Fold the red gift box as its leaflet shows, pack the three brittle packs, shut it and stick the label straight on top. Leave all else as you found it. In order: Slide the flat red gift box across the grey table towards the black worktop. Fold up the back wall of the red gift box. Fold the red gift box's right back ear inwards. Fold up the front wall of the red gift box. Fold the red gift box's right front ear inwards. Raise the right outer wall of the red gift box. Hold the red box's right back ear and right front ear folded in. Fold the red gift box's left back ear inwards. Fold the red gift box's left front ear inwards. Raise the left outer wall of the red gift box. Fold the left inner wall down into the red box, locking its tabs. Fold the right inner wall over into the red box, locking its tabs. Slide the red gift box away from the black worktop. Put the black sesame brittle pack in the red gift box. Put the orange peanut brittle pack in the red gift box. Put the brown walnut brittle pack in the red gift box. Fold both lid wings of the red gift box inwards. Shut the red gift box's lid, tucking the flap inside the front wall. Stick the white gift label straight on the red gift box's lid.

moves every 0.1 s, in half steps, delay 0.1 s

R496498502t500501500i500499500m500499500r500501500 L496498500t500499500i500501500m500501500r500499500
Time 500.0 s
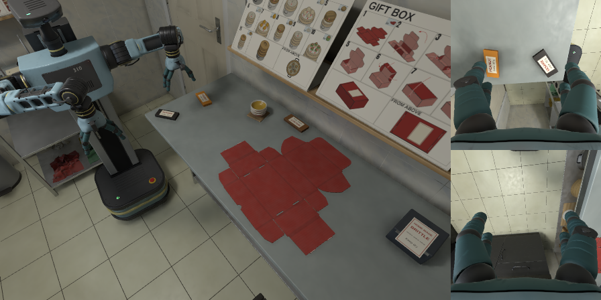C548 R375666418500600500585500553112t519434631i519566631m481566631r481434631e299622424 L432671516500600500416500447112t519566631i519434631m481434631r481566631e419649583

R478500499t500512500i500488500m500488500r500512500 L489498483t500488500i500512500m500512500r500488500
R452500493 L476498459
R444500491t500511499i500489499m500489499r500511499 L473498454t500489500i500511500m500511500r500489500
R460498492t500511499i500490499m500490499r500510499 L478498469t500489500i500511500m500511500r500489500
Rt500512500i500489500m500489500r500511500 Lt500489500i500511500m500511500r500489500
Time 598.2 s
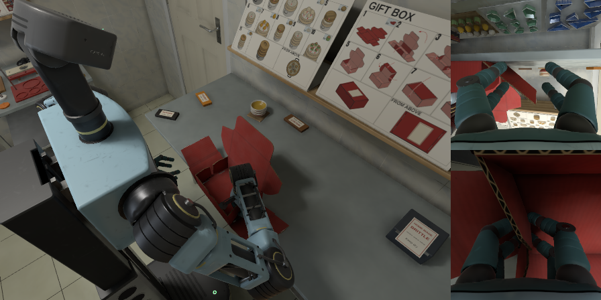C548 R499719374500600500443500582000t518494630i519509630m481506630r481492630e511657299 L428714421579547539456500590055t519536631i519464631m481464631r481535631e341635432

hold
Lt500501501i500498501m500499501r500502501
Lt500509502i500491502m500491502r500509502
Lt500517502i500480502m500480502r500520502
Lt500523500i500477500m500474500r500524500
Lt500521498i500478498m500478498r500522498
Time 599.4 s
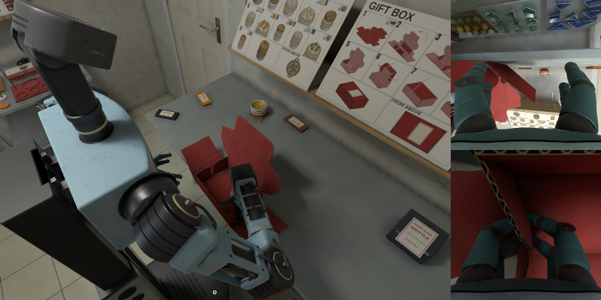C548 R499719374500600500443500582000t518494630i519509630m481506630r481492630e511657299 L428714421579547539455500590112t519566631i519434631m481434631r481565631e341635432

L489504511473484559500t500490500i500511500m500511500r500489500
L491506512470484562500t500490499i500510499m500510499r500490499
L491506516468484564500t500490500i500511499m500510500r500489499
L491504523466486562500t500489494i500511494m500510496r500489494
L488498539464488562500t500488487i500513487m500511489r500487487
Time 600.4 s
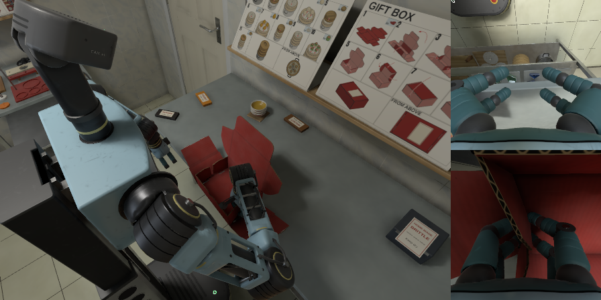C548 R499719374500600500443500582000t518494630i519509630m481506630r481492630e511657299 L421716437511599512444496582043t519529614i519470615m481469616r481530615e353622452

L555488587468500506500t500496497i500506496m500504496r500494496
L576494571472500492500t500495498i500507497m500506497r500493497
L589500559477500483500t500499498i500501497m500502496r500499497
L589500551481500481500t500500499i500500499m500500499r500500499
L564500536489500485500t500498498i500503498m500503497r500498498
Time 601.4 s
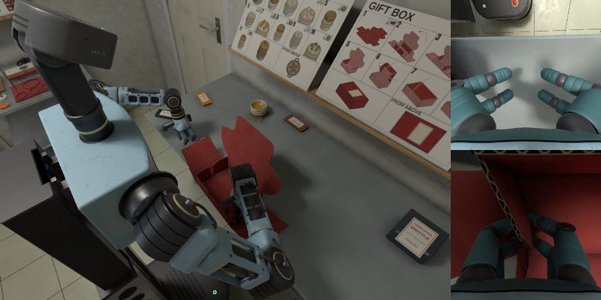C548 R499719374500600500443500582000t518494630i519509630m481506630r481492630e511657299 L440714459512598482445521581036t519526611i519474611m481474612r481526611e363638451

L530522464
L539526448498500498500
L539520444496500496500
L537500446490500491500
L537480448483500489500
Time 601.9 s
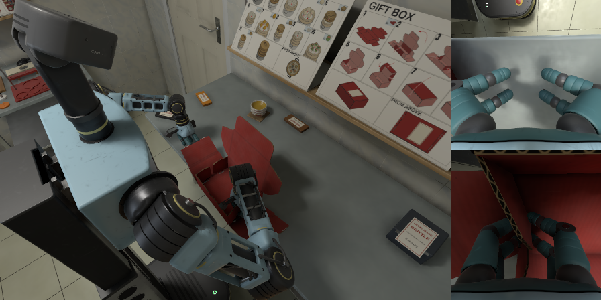C548 R499719374500600500443500582000t518494630i519509630m481506630r481492630e511657299 L445718452512597481445522580037t519527611i519473611m481474612r481527611e366644449

L537468448479500485500
L537466444477500485500
L537468444477500485500
L537470444479500487500
L537472446483500489500
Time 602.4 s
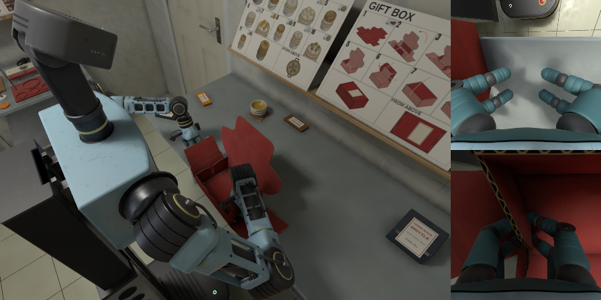C548 R499719374500600500443500582000t518494630i519509630m481506630r481492630e511657299 L453712440522592468448539576037t519527611i519473611m481474612r481527611e367646448

L537472446488500491500
L537472446492500494500
L535472446494500496500
L535478446
L537484446496500498500
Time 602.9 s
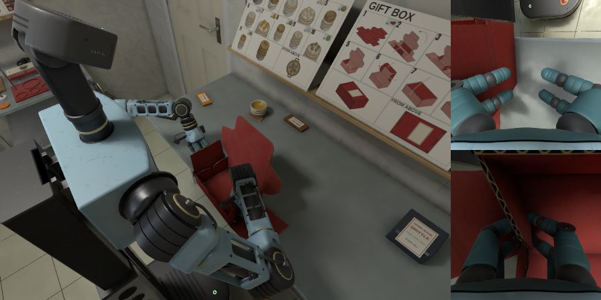C548 R499719374500600500443500582000t518494630i519509630m481506630r481492630e511657299 L461706429527587460450549572037t519527611i519473611m481474612r481527611e371650446

L537492446
L537496448
L535502450
L531508454m500499500
L529518458502500500500i500497502m500496501
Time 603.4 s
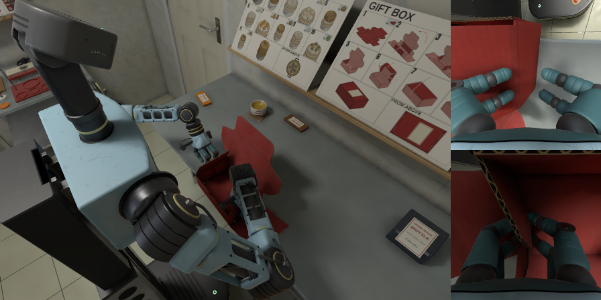C548 R499719374500600500443500582000t518494630i519509630m481506630r481492630e511657299 L469704418528586459451550571035t519527611i519476610m481476610r481527611e377656443

L522526463506500504500i500495503m500494502
L515532475514500509500i500495503m500494502
L507534488523500515500i500495502
L502534496529500520500m500498501
L502530498531500522500i500498501
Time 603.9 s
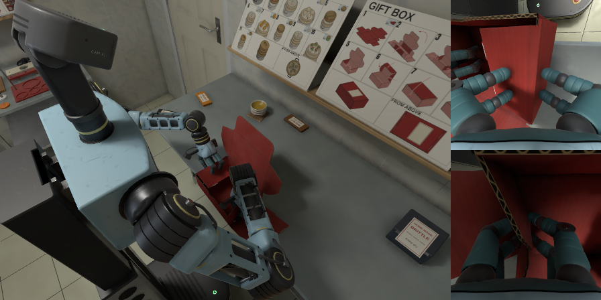C548 R499719374500600500443500582000t518494630i519509630m481506630r481492630e511657299 L473709411525590464449544574038t519527611i519473612m481473611r481527611e384660440

L502526498531500522500
L502526498533500522500
L500530498533500522500
L500534500533500522500
L500538500527500518500i500499500
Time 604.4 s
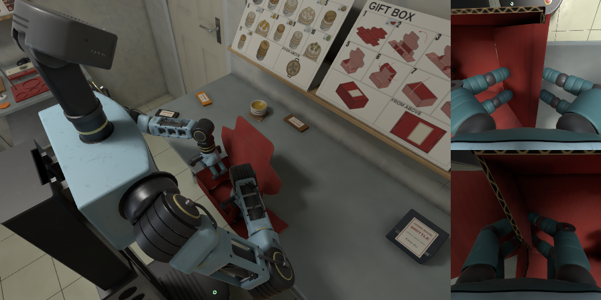C548 R499719374500600500443500582000t518494630i519509630m481506630r481492630e511657299 L473715412509599486444517581039t519527611i519472612m481473611r481527611e394662438

L500538500519500513500r500499499
L500528500512500509500
R498516496 L500516500i500499499
Li500500499
Lm500499500
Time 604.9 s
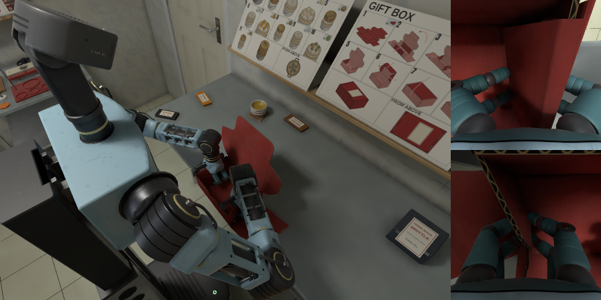C548 R499719374500600500443500582000t518494630i519509630m481506630r481492630e511657299 L473721412500600500444500583039t519527611i519472612m481473611r481527611e400664436

hold
Rt500510496i500484493m500486493r500516493 Lt500498499i500503499m500503499r500496499
Rt500516492i500474486m500476486r500525486 L498502502t500492497i500511495m500512495r500489495
Rt501520488i500468480m500470480r500531480 L496500506t500488493i500518490m500518490r500482490
R498510498t501520488 L494498506t500488493i500518489m500518489r500481488
R496506498 L496496504t500487491i500515490m500514490r500481487
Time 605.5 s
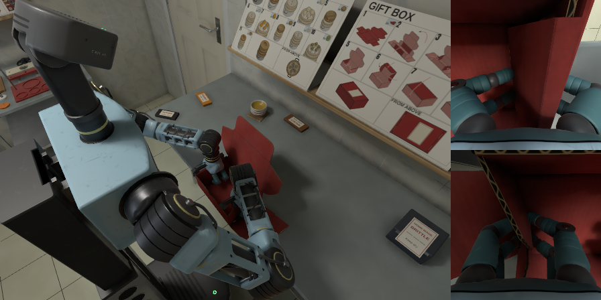C548 R499719374500600500443500582000t518495629i519508630m481506629r481492630e511657298 L472722413500600500443500582025t519522609i519481608m481481608r481521609e400664436

R496500498 L498496504496500498500t500489494i500512493m500511493r500483489
R496496500500500500500 L498496500494500496500t500492495i500508496r500486492
R496496500 L498496498490500491500m500505497r500489493
L498496498490502491500
R494498500 L498496500488502491500
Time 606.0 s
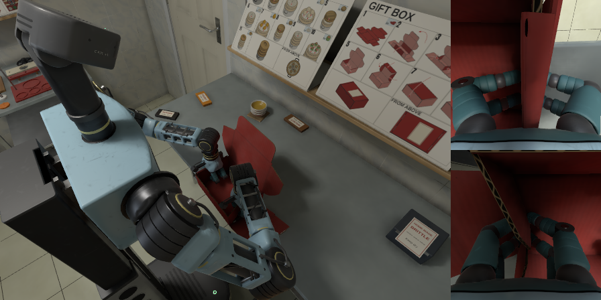C548 R499719374500600500443500582000t518495630i519508630m481505629r481492630e511657298 L472722414501600498443503582010t519514606i519489605m481488605r481514606e397663437

L498498500490502491500
L498498498488500493500r500492494
L498498498490500493500i500504497m500504497
Lt500492495i500509496m500509496r500488493
Lr500488494
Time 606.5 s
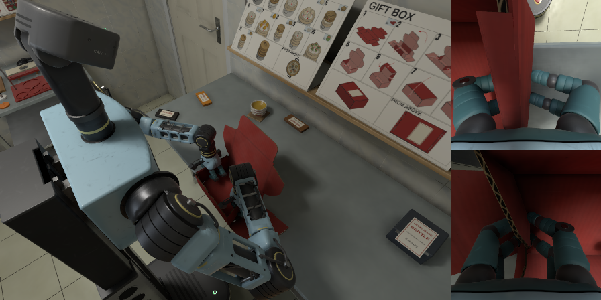C548 R499719374500600500443500582000t518495630i519508630m481505629r481492630e511657298 L471721415506599490443512582006t519512606i519490604m481490604r481511604e393662438

L500498498m500509496
Li500509494
Lm500509494r500488492
hold
R498500500
Lt500495496i500508495m500508495r500490493
Lt500497498i500504498m500504498r500493496
Lt500498499i500502499m500502499r500495497
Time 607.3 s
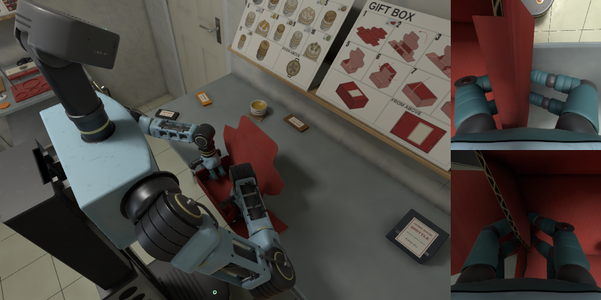C548 R499719374500600500443500582000t518495630i519508630m481505629r481492630e511657298 L471721415507599489444513582004t519511606i519491606m481490606r481510606e393662438

L498502498506502504500t500499500i500501500m500501500r500496499
L498506498514502509500t500499500i500501500m500501500r500497499
L498508498517500511500i500500501m500499500r500498499
L500510498517500511500t500500499i500499500m500499500
L500512498r500498499
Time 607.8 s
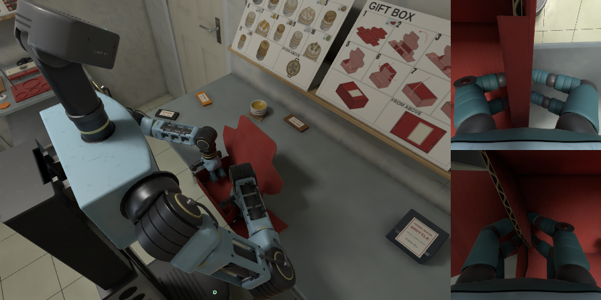C548 R499719374500600500443500582000t518495630i519508630m481505629r481492630e511657298 L471723415503600496443505582007t519512607i519489608m481489607r481511607e395663438

L498514498t500500499i500499500m500499501
L500518496t500500501r500499500
L500520496
L498520496m500500499r500500501
hold
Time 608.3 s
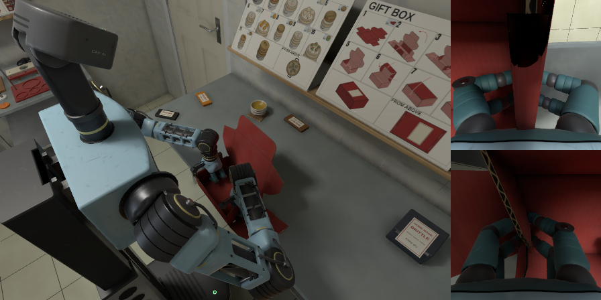C548 R499719373500600500443500582000t518495630i519508630m481505629r481492630e511657299 L471724415501600499443501582008t519512607i519488608m481488608r481511606e397663437

L498520498
L498520498502500502500
hold
hold
Li500501500m500501500r500498500
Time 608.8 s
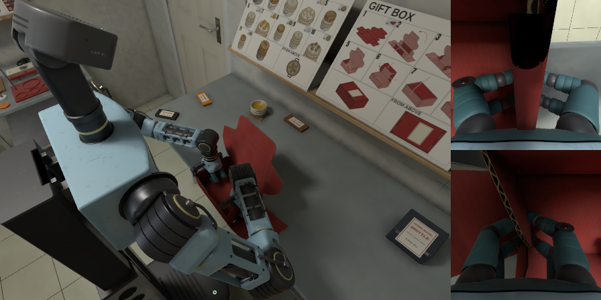C548 R499719373500600500443500582000t518495630i519508630m481505629r481492630e511657299 L471724415501600500443501582008t519512608i519488608m481488607r481512607e397663437

hold
Rt500515492i500477487m500479488r500523487
Rt500504498i500493497m500494497r500507497 Lr500499500
R498494500t500499500i500501500m500501500r500499500 Lt500501500i500498500m500498500r500502500
R500484494t500497500i500503500m500503500r500497500 Lt500502500i500497500m500497500
R501468488t500495500i500505500m500505500r500495500 Lr500502500
R505450484t500488500i500512500m500513500r500489500 L498520498m500499500
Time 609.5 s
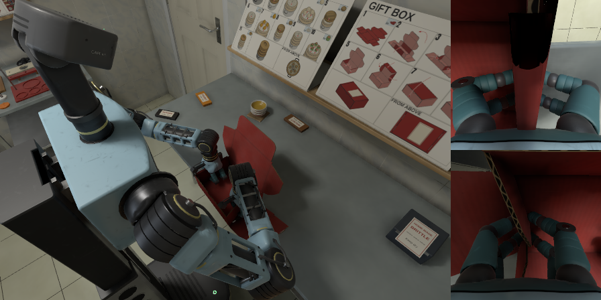C548 R499717373500600500443500582003t518491630i519511630m481508630r481489631e511657298 L471724415501600500444501583011t519514608i519487608m481486607r481513607e397663437

R507434484i500509501m500511501
R509418486t500493501 Li500499500m500499500r500501500
R511406487r500498500 Lt500501501i500499501m500499501r500501501
R517398481 L496518498i500499501r500502501
R519404475r500501500 L496514498t500501501i500499501m500499501
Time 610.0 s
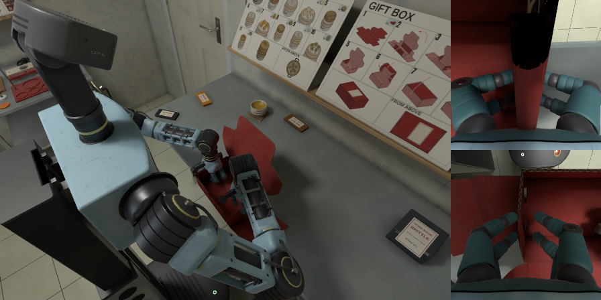C548 R500701370500600501443500582024t518480631i519520631m481519631r481479631e515653295 L471724415501600500444501583014t519515608i519485608m481485608r481514608e398663437

R515434479 Lm500499501r500501501
R509468488
hold
hold
hold
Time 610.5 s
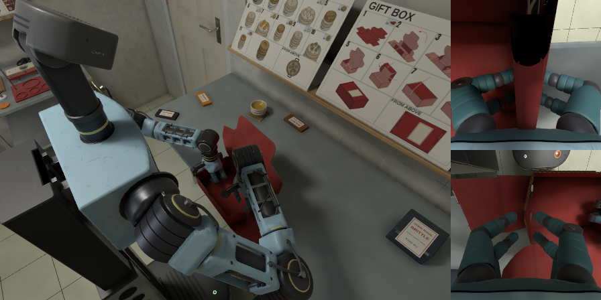C548 R503690367500600500443500582024t518480631i519520631m481519631r481480631e518649293 L471724415501600500444501583015t519515609i519485609m481484609r481516609e398663437

Ri500501500m500501500
Rt501492502i500508502m500509502r500492502
Rt501477504i500523504m500524504r500477504
Rt500467502i500537501m500534502r500464502
Rt500468498i500538498m500535499r500466499
Rt500476496i500526496m500527496r500474496
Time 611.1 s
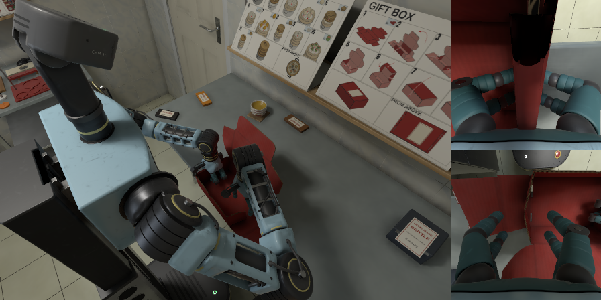C548 R503690367500600500443500582078t519452635i519547635m481545635r481454635e518649293 L471724415501600500444501583015t519515609i519485609m481484609r481516609e398663437

hold
Rm500507498
hold
R504500492t500507500i500494500m500493500r500507500
R522500467504502502500t500512500i500488500m500488500r500512500
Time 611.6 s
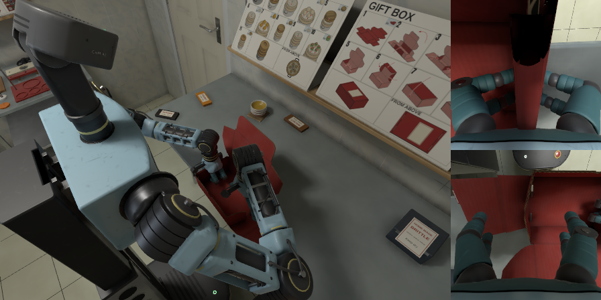C548 R503690367500600500443500582112t519435631i519565631m481565631r481435631e518649293 L471724415501600500444501583015t519515609i519485609m481484609r481516609e398663437

R544500438506502504500t500511500i500489500m500489500r500512500
R557500419508500506500t500511499i500490499m500490499r500511499
R563502412508500506500t500511499i500490499m500489499r500511499
R563506412506500504500t500511493i500489496m500489496r500512493
R561512411506500504500t500514486i500488489m500488489r500514487
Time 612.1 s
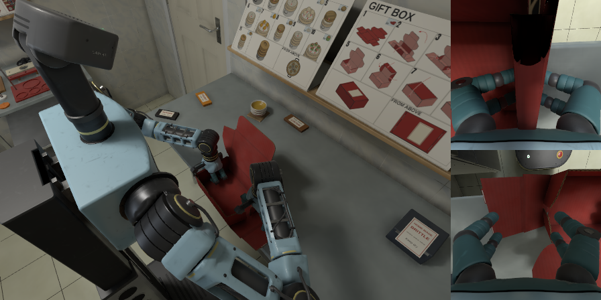C548 R513691353496600505444494582078t519454630i519548631m481548631r481453630e518640276 L471724415501600500444501583015t519515609i519485609m481484609r481516609e398663437

R559518413506500504500t500516483i500482482m500483482r500516483
R559522413506500504500t500512487i500485484m500485484r500513486
R559524413t500499500i500498499m500498499r500501499
R559526415504500502500t500506497i500490496m500490496r500511495
R555536419504500502500t500503498i500497498m500497498r500503498
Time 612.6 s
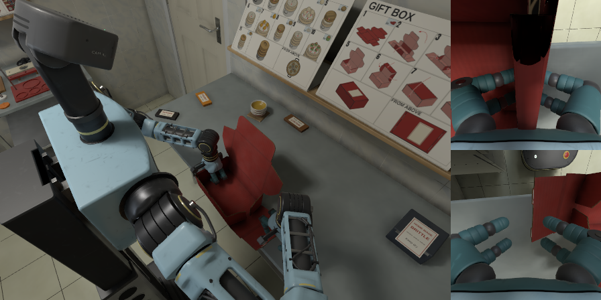C548 R526695334493599509444489582046t519469615i519531617m481531617r481470616e514621258 L471724415501600499444501583015t519515609i519485609m481484609r481516609e398663437

R548548427t500509495i500488493m500488493r500512494
R535570444t500510494i500484490m500483490r500515491
R522588465498500498500t500500499i500500498m500500498r500500499
R511600481496500496500t500496500i500506499m500506499r500493500
R505596490t500493503i500511503m500511503r500489503
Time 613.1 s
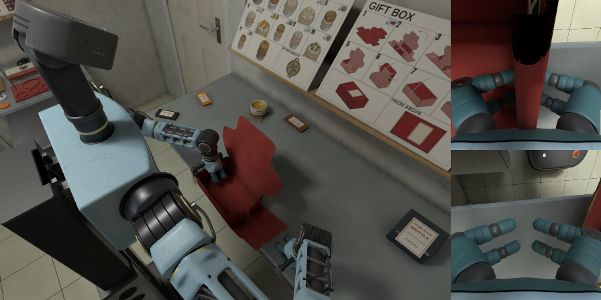C548 R535709321492599510444487582024t519479609i519518609m481518609r481482609e512615255 L471724415501600499444501583015t519515609i519485609m481484609r481516609e398663437

R500566496
hold
R498508502498500498500t500499500i500501500
hold
hold
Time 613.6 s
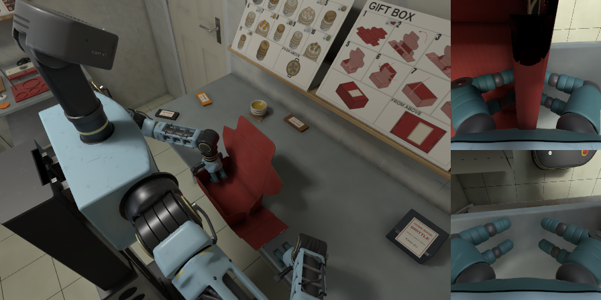C548 R535720320494599509444489582037t519473611i519527611m481527611r481473611e511623257 L471724415501600499444501583015t519515609i519485609m481484609r481516609e397663437

R487508523
R471516542502500500500
R461514558504500502500
R458504560508500506500
R460484560515500511500
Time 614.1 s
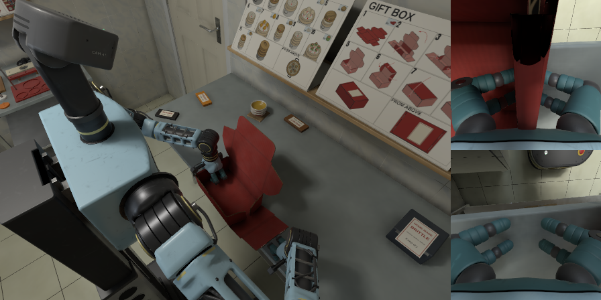C548 R531722327493599510444488582037t519473611i519527611m481527612r481473611e512628259 L471724415501600499444501583015t519515609i519485609m481484609r481516609e397663437

R463470556521502515500
R463460554525500515500
R463460554525500517500
R461462556527500518500
R461466558525500517500
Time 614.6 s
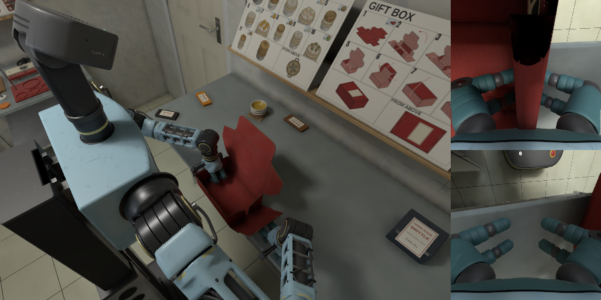C548 R522715339482595525446469579037t519473611i519527611m481527612r481473611e512630260 L471724415501600499444501583015t519515609i519485609m481484609r481516609e398663437

R459468558523500515500
R461470558519500513500
R461470558514500509500
R461470558510500507500
R461472556508500504500
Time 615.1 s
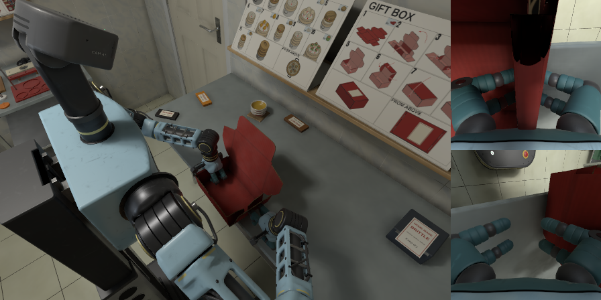C548 R514708352473588539450453573037t519473611i519527611m481527612r481473611e512632261 L471724415501600500444501583015t519515609i519485609m481484609r481516609e398663437

R461476556
R461482556504500502500
R463488556m500500499e506536536
R463496556e506536538
R465504552
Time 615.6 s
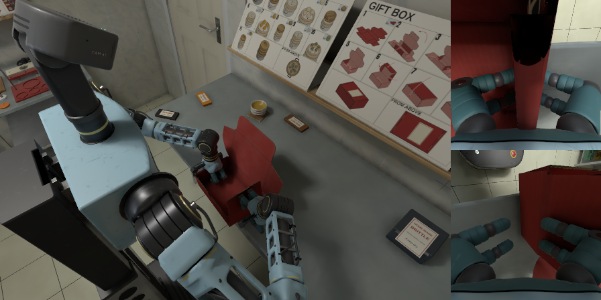C548 R505704364472587541451450572037t519473611i519527611m481527611r481473611e512639267 L471724415501600500444501583015t519515609i519485609m481484609r481516609e398663437

R465512548m500501500
R467518544498500498500i500503502
R474528533490500493500i500505503m500505503
R487536517481500487500i500506503m500505503
R496538506473500482500i500505503
